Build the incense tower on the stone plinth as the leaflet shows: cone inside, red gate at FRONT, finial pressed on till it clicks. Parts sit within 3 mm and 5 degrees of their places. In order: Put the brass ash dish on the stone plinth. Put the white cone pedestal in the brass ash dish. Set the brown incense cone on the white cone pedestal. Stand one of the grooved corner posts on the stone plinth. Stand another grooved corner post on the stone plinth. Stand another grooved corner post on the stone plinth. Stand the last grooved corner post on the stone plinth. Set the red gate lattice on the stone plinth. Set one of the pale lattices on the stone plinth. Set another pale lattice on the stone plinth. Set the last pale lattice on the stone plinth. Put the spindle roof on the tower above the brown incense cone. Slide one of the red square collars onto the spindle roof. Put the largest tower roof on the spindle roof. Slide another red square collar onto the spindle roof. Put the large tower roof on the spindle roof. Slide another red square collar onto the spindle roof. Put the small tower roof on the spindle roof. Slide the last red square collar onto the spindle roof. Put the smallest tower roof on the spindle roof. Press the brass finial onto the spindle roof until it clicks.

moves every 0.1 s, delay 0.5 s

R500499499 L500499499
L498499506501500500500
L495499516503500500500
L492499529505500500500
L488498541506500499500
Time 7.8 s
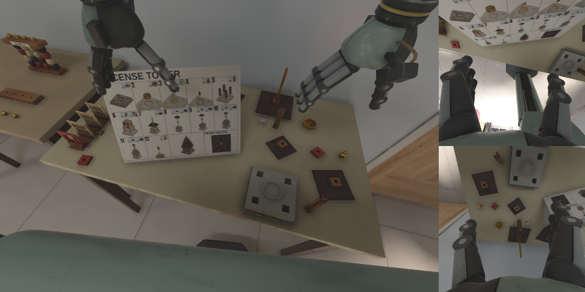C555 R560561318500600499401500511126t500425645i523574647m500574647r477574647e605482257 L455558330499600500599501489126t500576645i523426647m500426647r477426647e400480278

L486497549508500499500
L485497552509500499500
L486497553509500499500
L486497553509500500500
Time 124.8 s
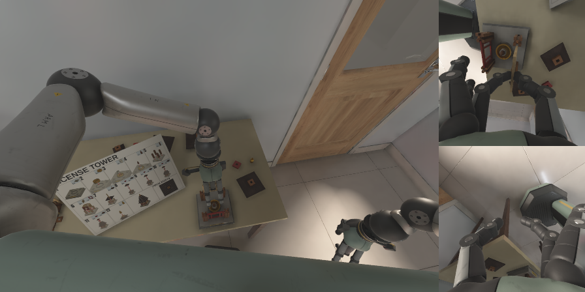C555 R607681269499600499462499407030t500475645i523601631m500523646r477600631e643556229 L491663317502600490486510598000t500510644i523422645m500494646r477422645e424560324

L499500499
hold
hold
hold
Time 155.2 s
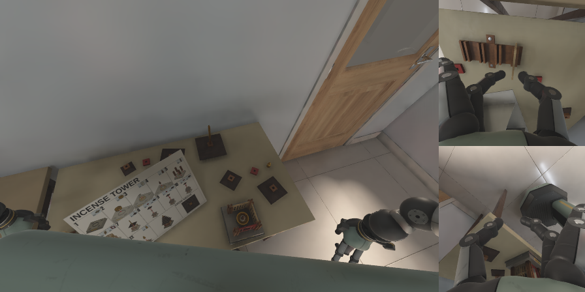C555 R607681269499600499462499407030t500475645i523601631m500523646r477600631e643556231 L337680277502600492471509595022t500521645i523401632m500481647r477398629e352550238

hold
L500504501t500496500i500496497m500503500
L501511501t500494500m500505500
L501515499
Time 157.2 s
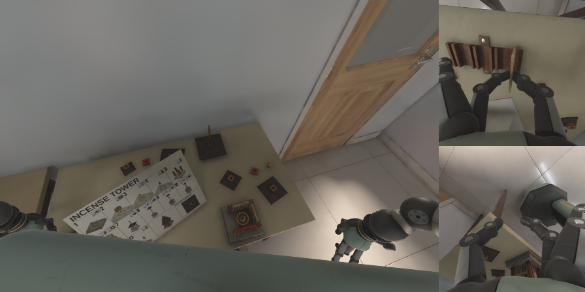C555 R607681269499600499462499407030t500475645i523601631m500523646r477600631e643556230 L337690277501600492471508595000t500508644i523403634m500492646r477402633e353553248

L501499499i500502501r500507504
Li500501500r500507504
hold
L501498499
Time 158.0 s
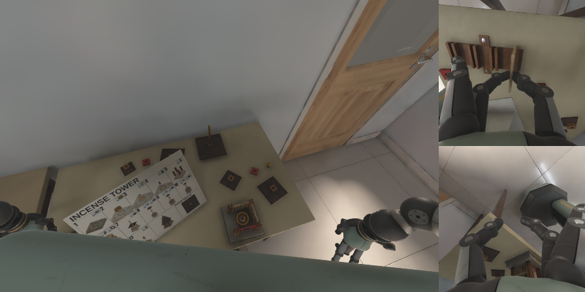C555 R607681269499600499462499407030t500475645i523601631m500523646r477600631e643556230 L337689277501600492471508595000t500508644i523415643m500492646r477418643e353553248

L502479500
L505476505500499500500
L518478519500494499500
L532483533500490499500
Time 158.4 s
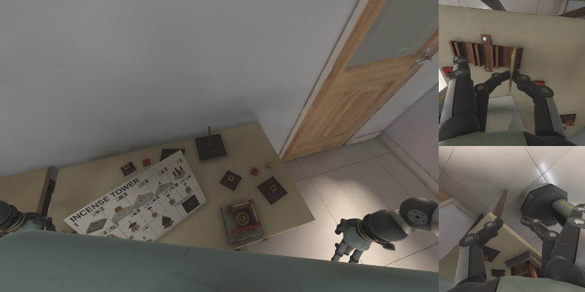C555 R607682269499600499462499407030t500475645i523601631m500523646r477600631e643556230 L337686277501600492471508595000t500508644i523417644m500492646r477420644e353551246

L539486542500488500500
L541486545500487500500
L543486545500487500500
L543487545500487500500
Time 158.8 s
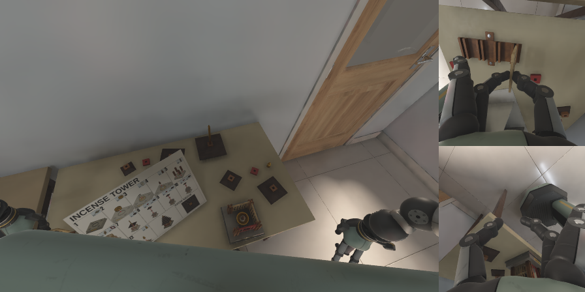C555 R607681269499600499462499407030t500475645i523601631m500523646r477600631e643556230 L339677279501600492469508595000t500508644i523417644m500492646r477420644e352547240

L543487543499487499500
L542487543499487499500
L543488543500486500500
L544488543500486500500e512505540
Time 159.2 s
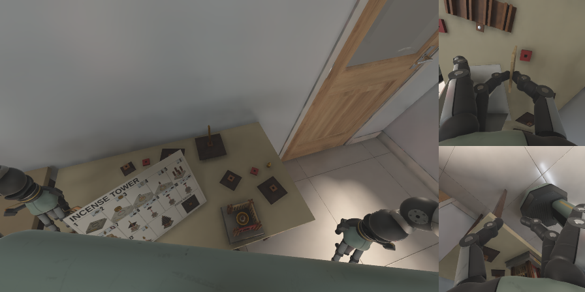C555 R607681269499600499462499407030t500475645i523601631m500523646r477600631e643556230 L356671297503600493453508588000t500508644i523417644m500492646r477420644e352549246

L545489541500486499500
L546489542500485499500
L546491539500485500500
L548490539500485500500e525501544
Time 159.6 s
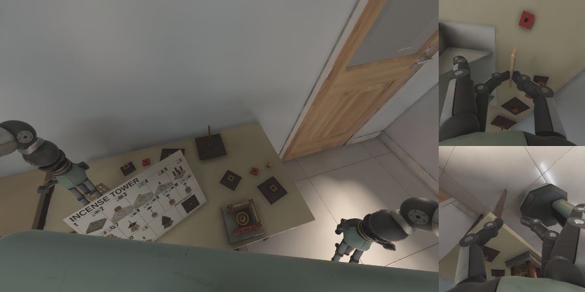C555 R607681269499600499462499407030t500475645i523601631m500523646r477600631e643556230 L375665317505600493436508576000t500508644i523417644m500492646r477420644e355553260

L548491538500484500500
L548492537501484500500m500531481r500501500
L550494536501484499500
L551493536500483499500
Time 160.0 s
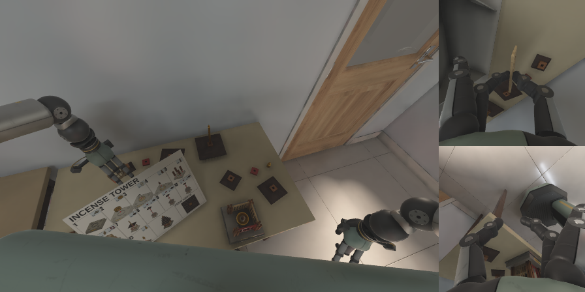C555 R607681269499600499462499407030t500475645i523601631m500523646r477600631e643556229 L395661335507600495421509561000t500508644i523417644m500492646r477420644e361555278

L551492533500484500500r500502501
L554491529501484500500
L556490519501484500500
L558487507500486499500
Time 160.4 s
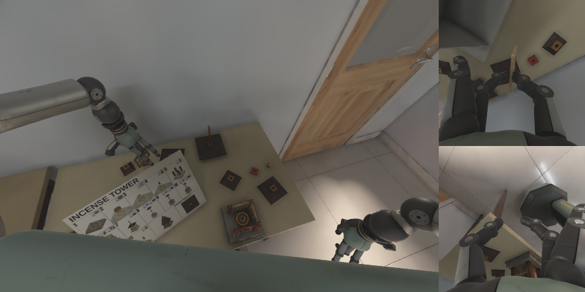C555 R607681269499600499462499407030t500475645i523601631m500523646r477600631e643556229 L416658352507600497409508540000t500508644i523417644m500492646r477420645e373557295

L559485493501488499500e529494518
L555484481501490500500e524483515
L551483471500492500500e522482513
L548484463500494499500e520485511
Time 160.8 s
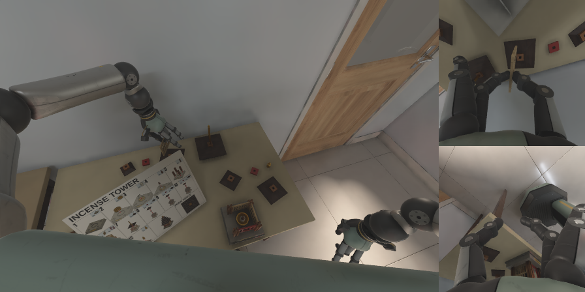C555 R607681268499600499462499407030t500475645i523601631m500523646r477600631e643556229 L439655366508600499402508516000t500508644i523417644m500492646r477422645e390559310

L545486459500495499500e520483510
Re500501503 L542488456500495500500e521486509
L539491452500496500500e523491509
L536494449499497499500e524489508
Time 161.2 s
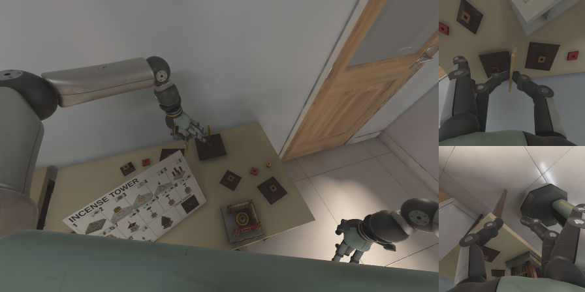C555 R607681268499600499462499407030t500475645i523601631m500523646r477600631e643556229 L465648362509600502400509499000t500508644i523417644m500492646r477423645e402556318

Re500500501 L533499445499498499500e527495509
L529502446500498500500e530504508
L527506443e534501507
L526506443499498499500e539498507
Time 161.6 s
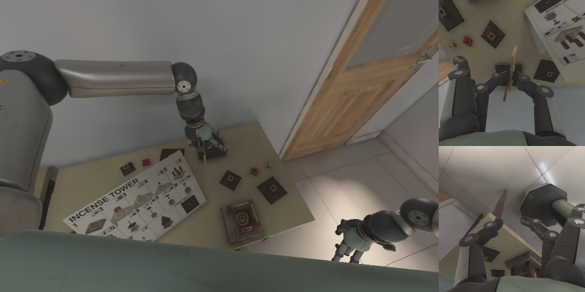C555 R607681269499600499462499407030t500475645i523601631m500523646r477600631e643556229 L485643344509600503401509492000t500508644i523417644m500492646r477423645e410549322

L523514443499496499500e540508504
L519521447500495500500
L515528453500494500500
L511532463499493499500
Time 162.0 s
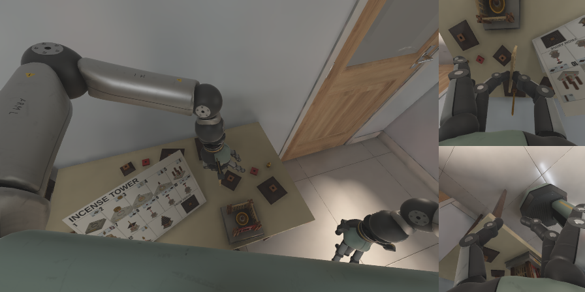C555 R607681268499600499462499407030t500475645i523601631m500523646r477600631e642556229 L499643321509600504401509489000t500508644i523417644m500492646r477423645e422548325

L505529479
L500522492500498500500
L498511499
hold
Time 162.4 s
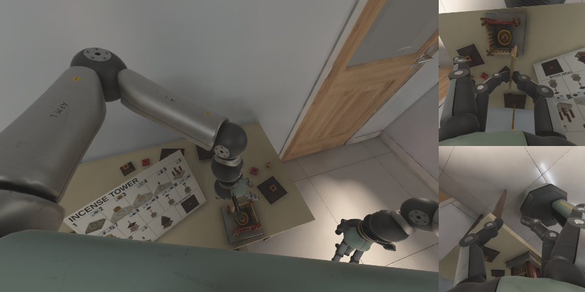C555 R607681269499600499462499407030t500475645i523601631m500523646r477600631e642556229 L509650297509599504402510483000t500508644i523417644m500492646r477423645e440551327

hold
hold
hold
hold
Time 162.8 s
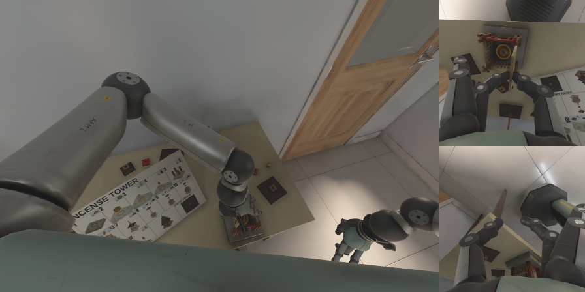C555 R606681269499600499462499407030t500475645i523601631m500523646r477600631e642556229 L511661289509600504403510477000t500508644i523417644m500492646r477423646e448562325

L498499500
hold
hold
hold
L498502499501500499500
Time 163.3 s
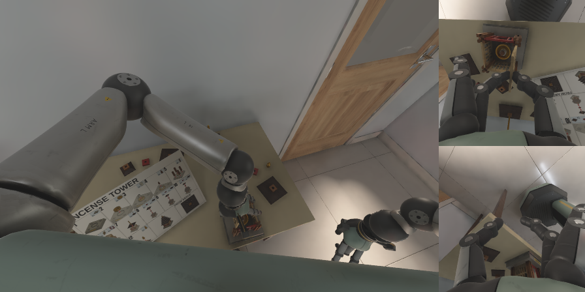C555 R606681269499600499462499407030t500475645i523601631m500523646r477600631e642556229 L511661289509599504403510477000t500508644i523417644m500492646r477423646e448563325

L497504499501499498500
L497504498
L498503498500500499500
L499503499
L499502499
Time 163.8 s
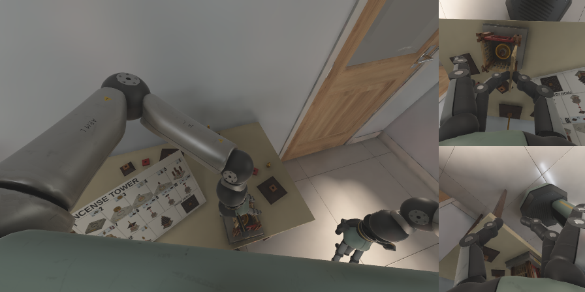C555 R607681269499600499462499407030t500475645i523601631m500523646r477600631e642556229 L511662290510599504403510477000t500508644i523417644m500492646r477423645e448563325

L499502499
L499502499
L499501499
L499501499
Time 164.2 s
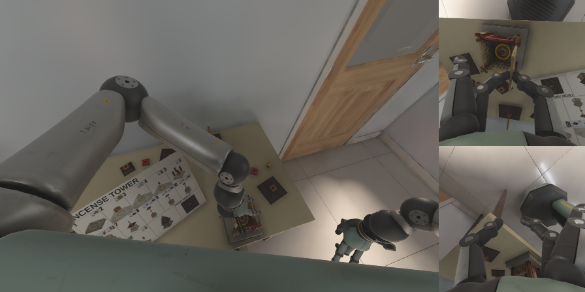C555 R607681269499600499462499407030t500475645i523601631m500523646r477600631e642556229 L510663289512599505404512477000t500508644i523417644m500492646r477423646e446564325

hold
hold
hold
L499509500e501503499
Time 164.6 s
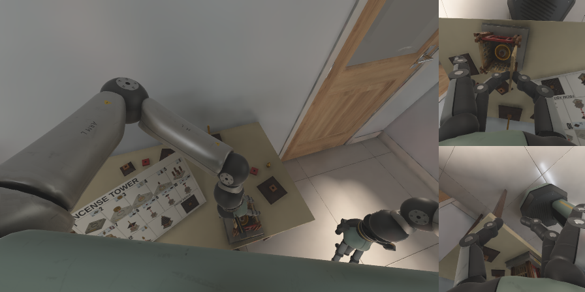C555 R607681269499600499462499407030t500475645i523601631m500523646r477600631e642556229 L510665289511599504404512477000t500508644i523417644m500492646r477423646e446565325

L499519500
L499524499
L499526499
L499525499
L499522500
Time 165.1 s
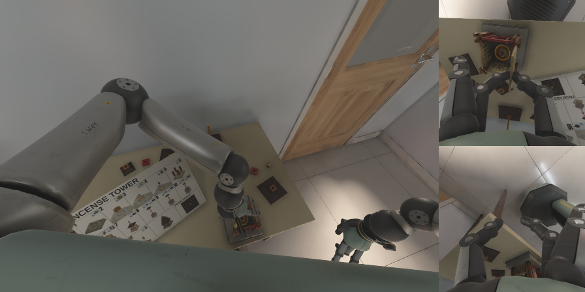C555 R607681269499600499462499407030t500475645i523601631m500523646r477600631e642556229 L510665289511599504404512477000t500508644i523417644m500492646r477423646e446565324

L499517499
L499511499
L499505500
L499501499
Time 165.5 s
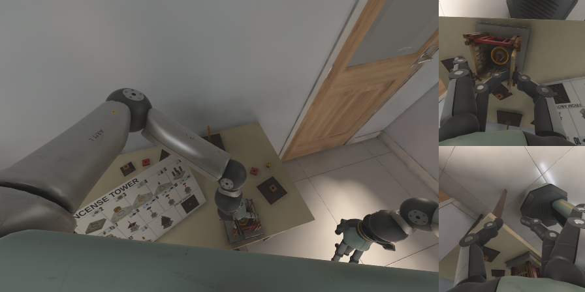C555 R607682269499600499462499407030t500475645i523601631m500523646r477600631e642556230 L510675289511599504403512477000t500508644i523417644m500492646r477423645e446572323

L499499499499499500500
Le502497501
hold
hold
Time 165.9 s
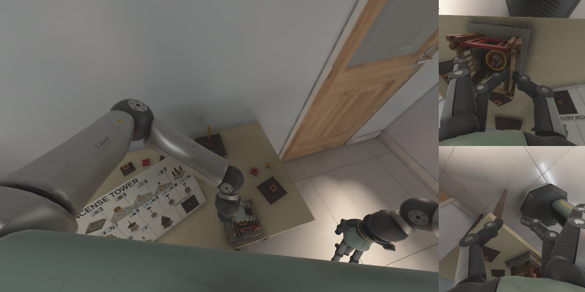C555 R607682269499600499462499407030t500475645i523601631m500523646r477600631e642556230 L510683290511599504404512477000t500508644i523417644m500492646r477423645e446577321

Lt500486493i500495497m500525486
Lt500495498i500498499m500509496
Lt500501500i500500501m500500501
Li500501501m500499500
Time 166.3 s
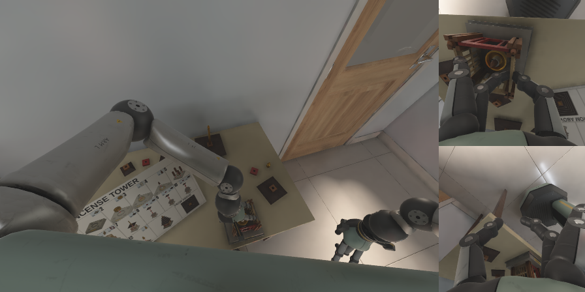C555 R607682269499600499462499407030t500475645i523601631m500523646r477600631e642556230 L510684290511599504404512476000t500508644i523417644m500492646r477423646e446577321

Lt500501500
Li500502501m500500499
L499500499t500503499i500497498m500498499r500495498
Lt500508499i500491494m500494499r500489494
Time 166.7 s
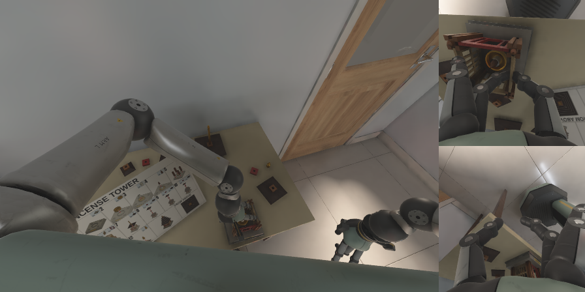C555 R607682269499600499462499407030t500475645i523601631m500523646r477600631e642556230 L510684290511599504404512476000t500508645i523415643m500491646r477423646e446577321

Lt500509500i500485490m500493500r500486492
Lt500506500i500486490m500496500r500486492
L499498499t500503501r500487491
L499490499i500494495r500489491
L498481501500502500500r500492493
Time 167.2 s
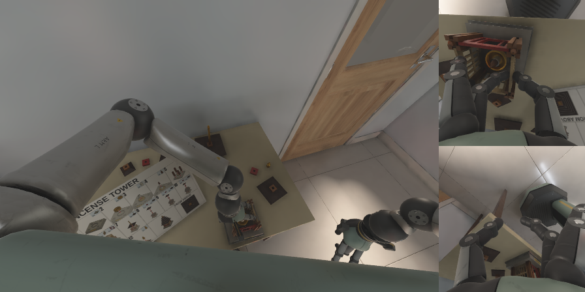C555 R607682269499600499462499407030t500475645i523601631m500523646r477600631e642556230 L510684290511599504404512476003t500510645i523418644m500489647r477422645e446577321

L493476512501508501500
L487477525501516502500i500496497
L481482540500525503500r500498499
L477487548500531504500e479467507
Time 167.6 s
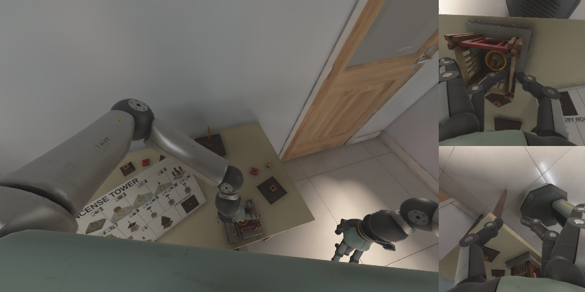C555 R607682269499600499462499407030t500475645i523601631m500523646r477600631e642556230 L510683289511599504404512476016t500517644i523403634m500484646r477406636e446577321

L475489553501534504500e483467505
L475490553501535504500e489470503
L477491550501533504500e494474502
L478491546501531503500
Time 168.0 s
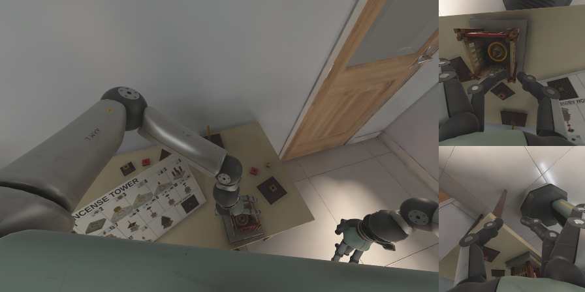C555 R606682269499600499462499407030t500475645i523601631m500523646r477600631e642556230 L507675296510599503401510488016t500518645i523399631m500484646r477399630e442568324

L483492535501524503500
L488494524501516502500e499495500
L494498511501508501500
hold
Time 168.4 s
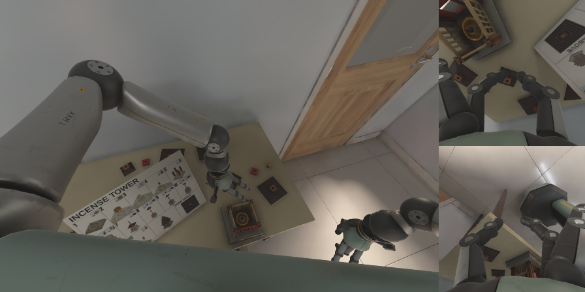C555 R607681269499600499462499407030t500475645i523601631m500523646r477600631e643556229 L498670317505600500407504536016t500518645i523398629m500484646r477397629e435555326

L499500498500500500500
hold
hold
R499503499e500505501 L499504499e501505500
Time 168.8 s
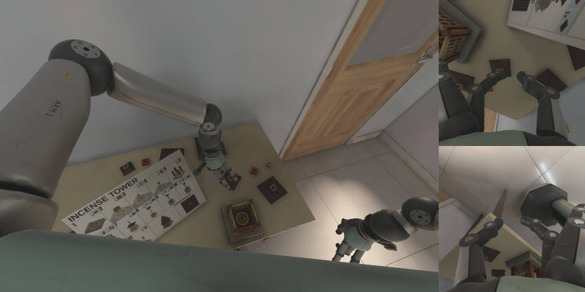C555 R607681269499600499462499407030t500475645i523601631m500523646r477600631e642556229 L491666334500600500426500567016t500518645i523398629m500484646r477397629e433548326

R499510500e500512501 L499511499e501512500
R499517500e500519502 L499518499e501519500
R499523499e500523503 L499523499e502524500
R499528499e499526504 L499528499e502528500
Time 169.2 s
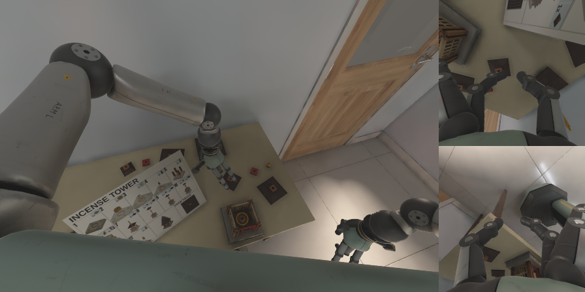C555 R607682268499600499462499407030t500475645i523601631m500523646r477600631e642556229 L490667335500600500428500569016t500518645i523398629m500484646r477397629e433548326

R499522498e500522503 L499522500e502523500
R499519499e500520502 L499519499e501521500
R499519500e500521501 L499519499e501521500
R498520498e500522501 L498520499e501522500
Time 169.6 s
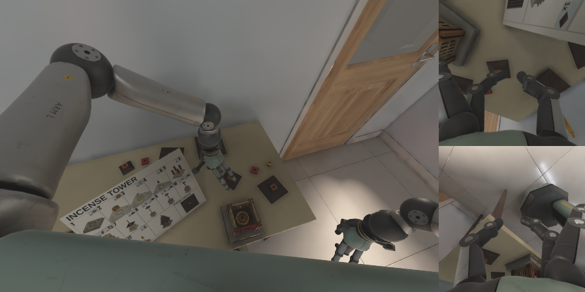C555 R607682269499600499462499407030t500475645i523601631m500523646r477600631e642556230 L490667335500600500427500569016t500518645i523398629m500484646r477397629e433549326

R499519500e500522501 L499519500e501521500
R499519500e500522500 L499519499e501521500
R499516499e500520498 L499516499e500519500
R499509499e500513498 L499509499e500511501
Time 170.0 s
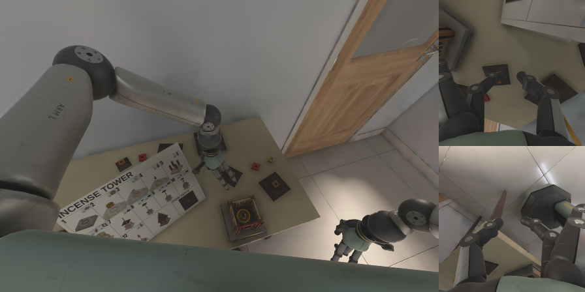C555 R607683269499600499462499408030t500475645i523601631m500523646r477600631e642557230 L490669335500600500427500569016t500518645i523398629m500484646r477397629e433550326

R499502499 Le502504501
hold
hold
hold
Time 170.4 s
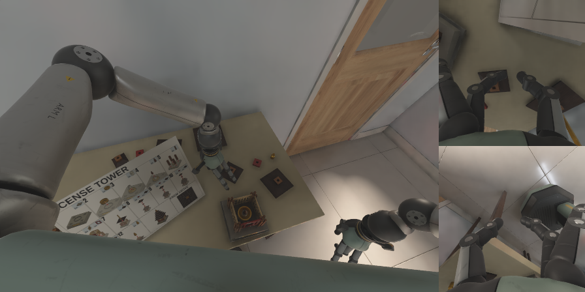C555 R607683269499600499462499407030t500475645i523601631m500523646r477600631e642557230 L490668335500600500427500569016t500518645i523398629m500484646r477397629e433549326

hold
L498492510500495499500t500503500m500496500
L497483521500489499500t500505500m500494500
L495474533500483499500t500505500
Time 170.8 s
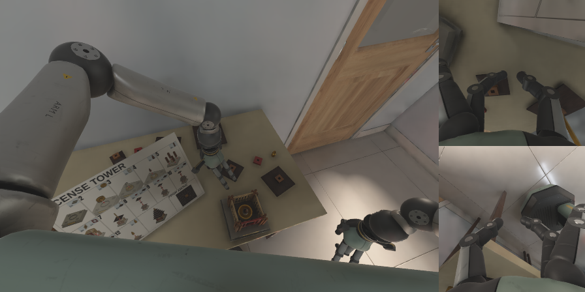C555 R607681269499600499462499407030t500475645i523601631m500523646r477600631e642556229 L490667335500600500427500569016t500518645i523398629m500484646r477397629e433548326

L494468542499479499500
L494464547499476498500
L495462549500475498500
L494463547500476498500e509488500
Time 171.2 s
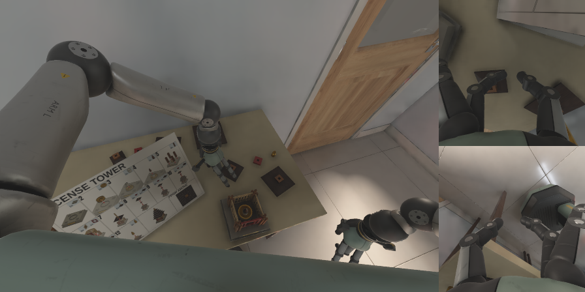C555 R607681269499600499462499407030t500475645i523601631m500523646r477600631e642556229 L490665338501600500424500565018t500519645i523398629m500483646r477397629e432548326

L494462547500476498500e513486500
L495463547500476498500
L494464547500476498500
L494468546500476499500
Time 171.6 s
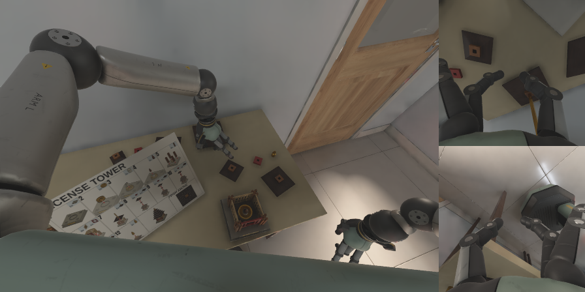C555 R607681269499600499462499407030t500475645i523601631m500523646r477600631e643556229 L488651357503600500407502537027t500523645i523398629m500478646r477397629e429543326

L495477540500479499500
L497495523500488499500
L498511507e514509500
L497512500501499500500e505507499
